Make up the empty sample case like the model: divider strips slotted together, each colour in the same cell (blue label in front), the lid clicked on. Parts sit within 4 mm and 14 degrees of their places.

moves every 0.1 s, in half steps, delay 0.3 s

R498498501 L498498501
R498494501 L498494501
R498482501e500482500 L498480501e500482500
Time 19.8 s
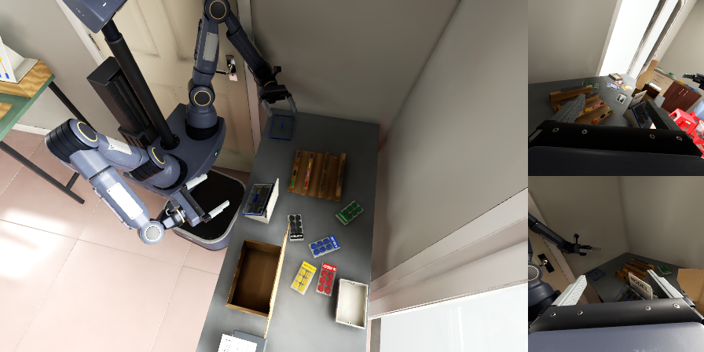C561 R458704356574516565564511424110e375643361 L516722451535516408412472461110e455646513

R498464501e500464500 L498464501e502464501
R498452501e499456502 L499452502e498454501
R498450501e497456505 L499450502e491454499
R496454501e499458504 L498454501e495458497
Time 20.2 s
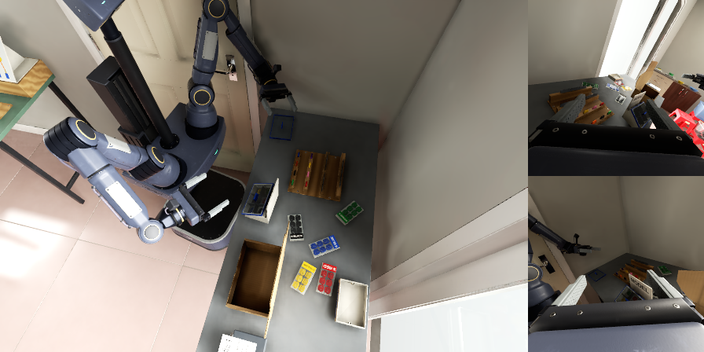C561 R458701356574516565564512424110e375641361 L516719450535516408412472461110e455644513

R496456501e499460502 L498456501e498458499
R499458502e500460500 L498458501e500460500
R498464501e501462498 L498464501e505462503
R498472501e505464490 L498474501e516466504
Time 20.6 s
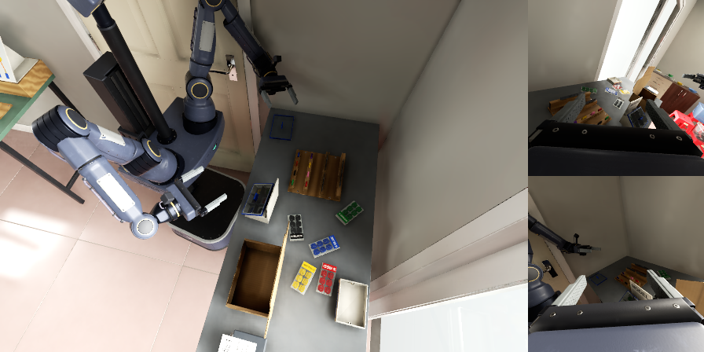C561 R458690356574516565564511424110e375631362 L516708451535516408412472461110e454634513

R498488501
hold
hold
L496496501
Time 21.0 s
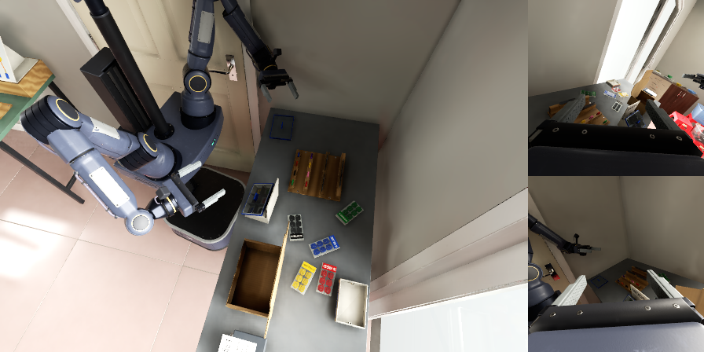C561 R458683356574516565564511424110e375623362 L516701451535516408412472461110e455626513

hold
L497498503502500499500
L497500509510496499500
L496502516521492500500
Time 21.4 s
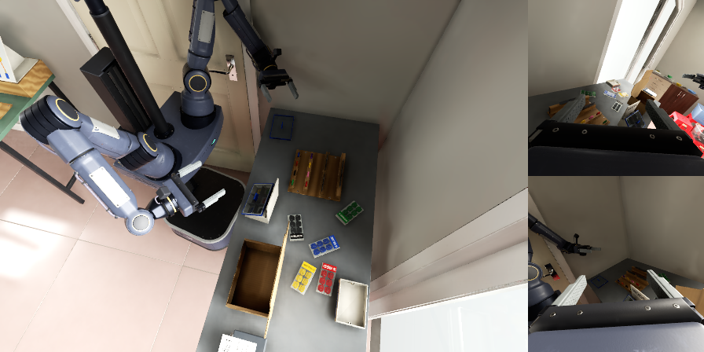C561 R458684356574516565564511424110e375622361 L516702451535516408412472461110e456626513

L493504519527492500500
L494506521532490501500
L494506523534490500500
L494506523534490500500
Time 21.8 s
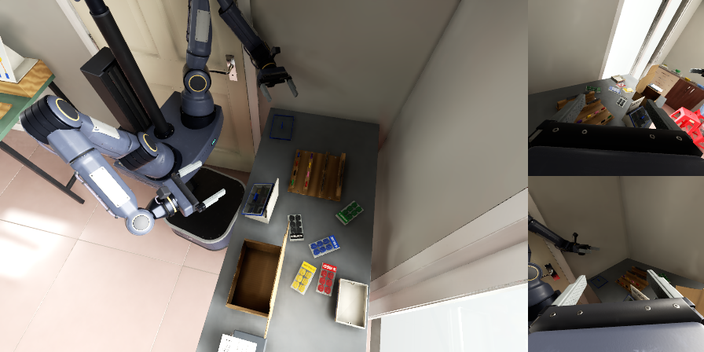C561 R458684356574516565564511424110e375622361 L516702453539525411414476455110e451624512

L494506523531490499500
L495504525531490499500
L494502523527492500500
L495502516521494500500
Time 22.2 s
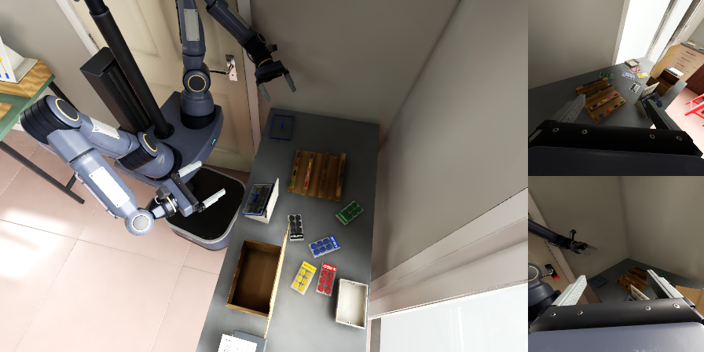C561 R458684356574516565564511424110e375622361 L515704458545546424418489445110e437620510

L496500507511496501500
hold
hold
hold
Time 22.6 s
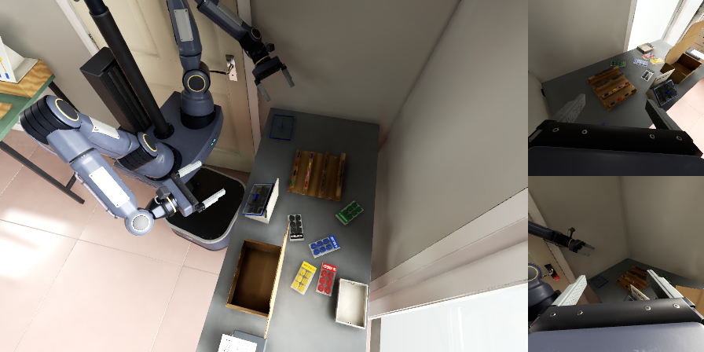C561 R458684356574516565564511424110e375622361 L514705462549558436421500439110e427619508

hold
hold
hold
L499498502
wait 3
L498500501 B501500497
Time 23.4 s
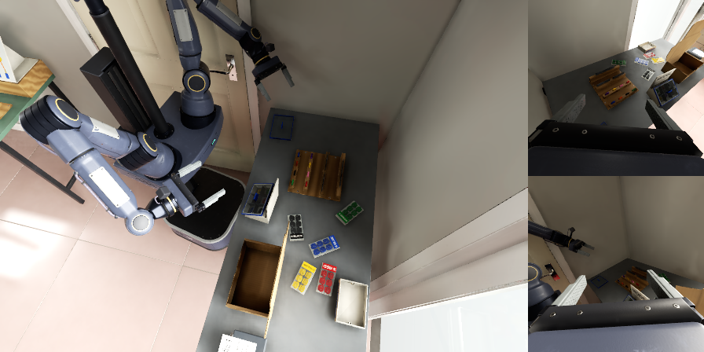C561 R458684356574516565564511424110e375622361 L514705462549559436421500439110e427619508

B503501489
B506501479
B509502469
B511502460
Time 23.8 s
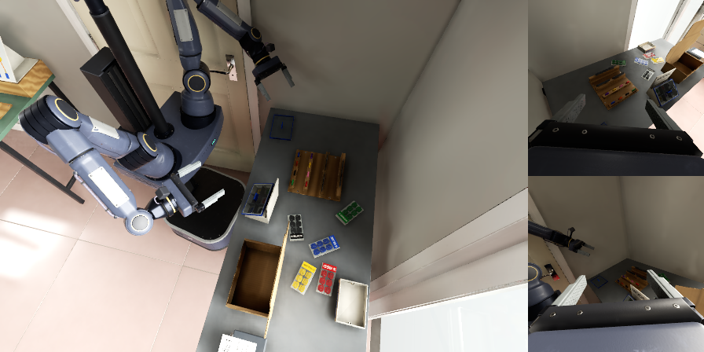C561 R458684355575516564563511424110e375622361 L515705461549559436421500439110e427619508

B514503451
L498498501 B517503441
B518503436
B520503429
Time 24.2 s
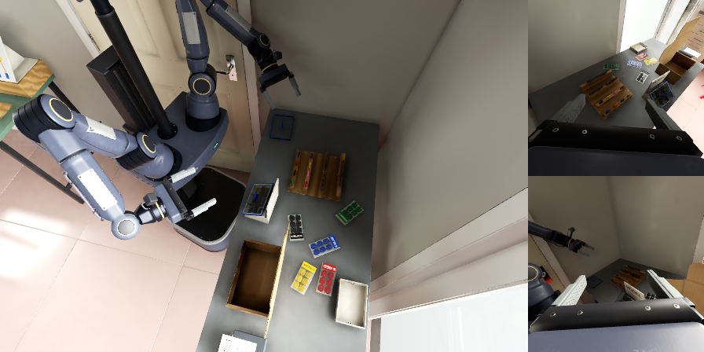C561 R452683348581516556555511417110e371622362 L520705447542559431415500448110e436619504

B521503425
B522503423
B522504422
B522504424
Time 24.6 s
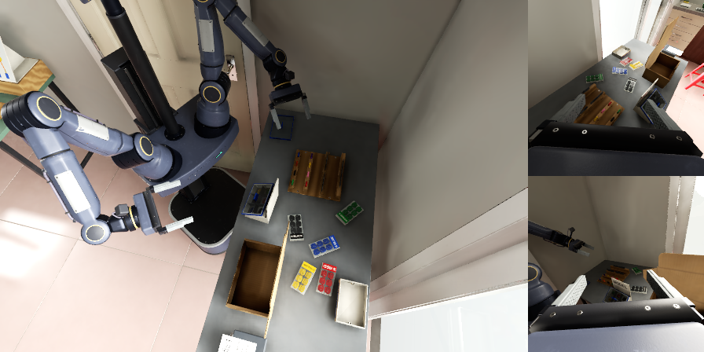C561 R439684335591516538537511408110e363622366 L526705418527559424406500467110e454619491

B522504422
B520503428
B519503431
B518503439
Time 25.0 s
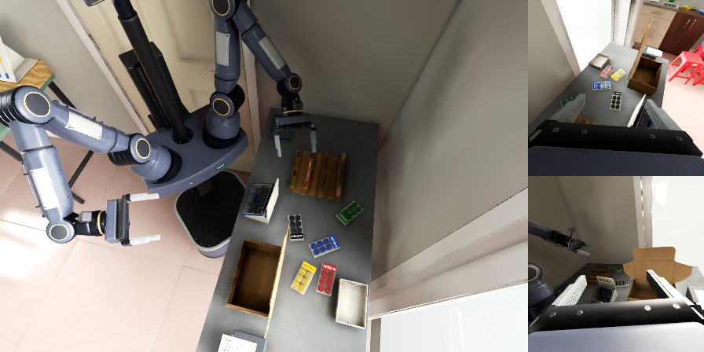C561 R421684324597516516514511402110e354622372 L525705384508559420401500490110e473619472

B516503445
B513502453
B510502462
B508502472
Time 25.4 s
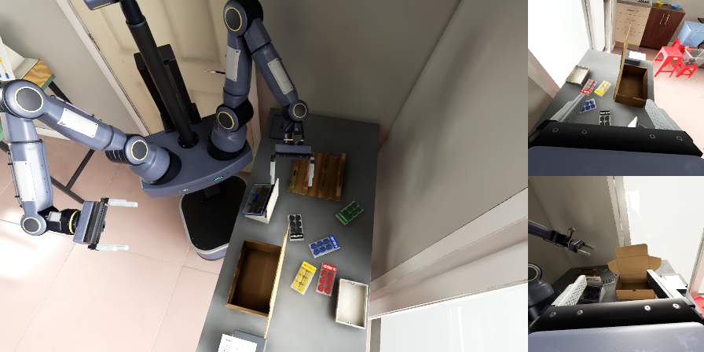C561 R404684318599516496494511401110e348622378 L518705355491559420401500510110e485619452

B505501482
hold
hold
hold
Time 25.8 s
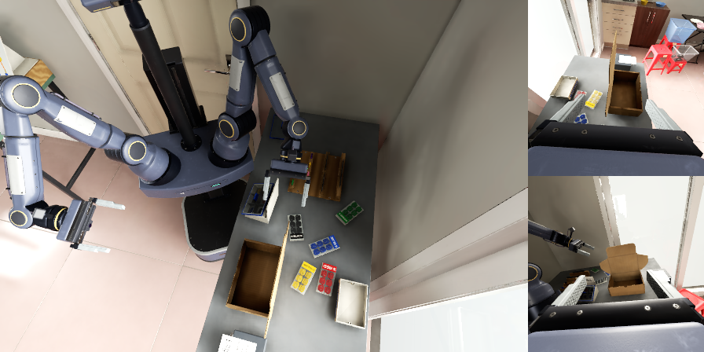C561 R394684316598516485483511402110e345622383 L511705342483559421402500521110e490619439

hold
hold
L510482496
L525464493
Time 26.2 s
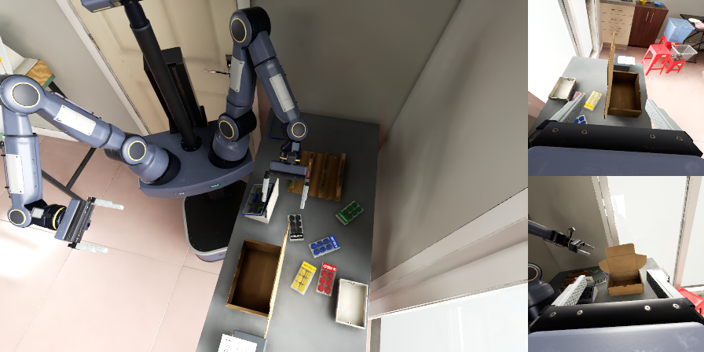C561 R394684316597516484482511402110e345622384 L511705341482559421402500522110e490619438

L542448494
L557446494
L569480479
L575524462
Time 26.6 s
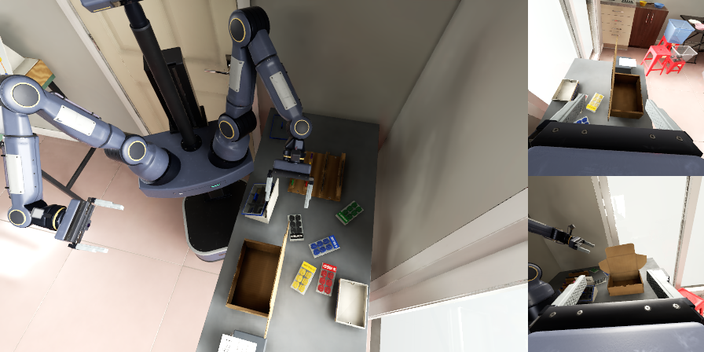C561 R394684316597516485483511402110e345622384 L515700340482559421402500522110e490619438

L570552451
L564564451
L558570449498500499500
L553570451
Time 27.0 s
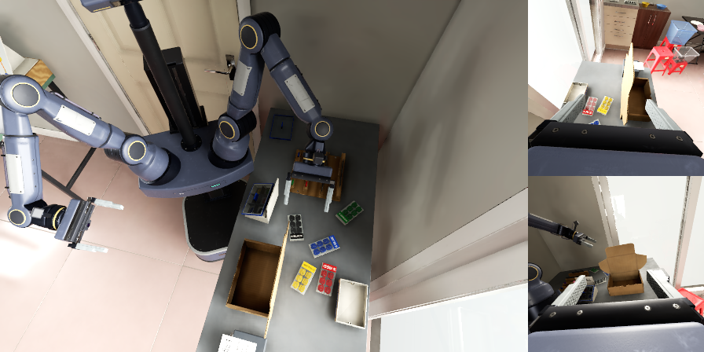C561 R394684316597516484483511402110e345622384 L530698333482559421402499522110e497620432

L551572450
L550572449
L547572450500500500500
L545572450
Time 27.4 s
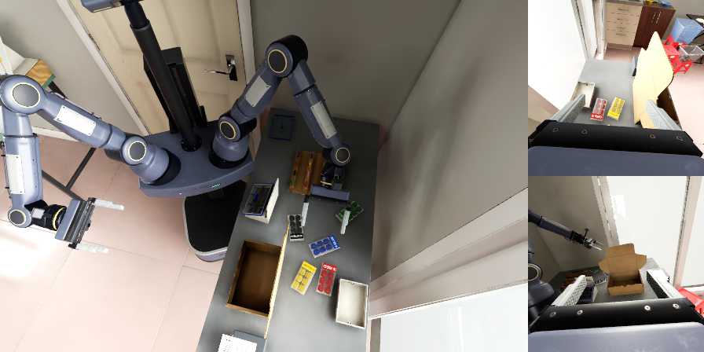C561 R394684316597516484482511402110e345622384 L542714322482559421403499522110e515627417

L545572450
L546574448499500497500
L546574448
L545574450
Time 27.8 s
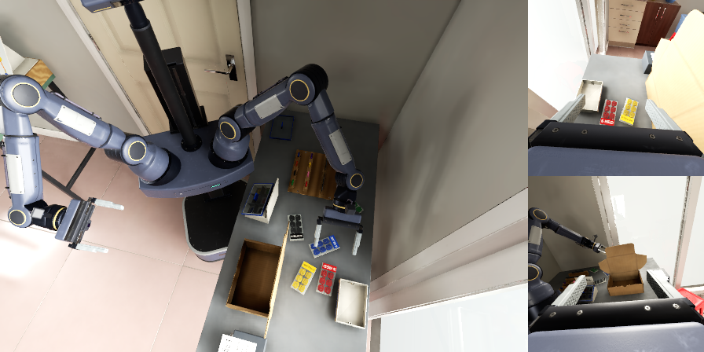C561 R394684316597516484483511402110e345622384 L553731310481559421403499523110e529640403

L543574449
L544576447
L541572450
L536564455
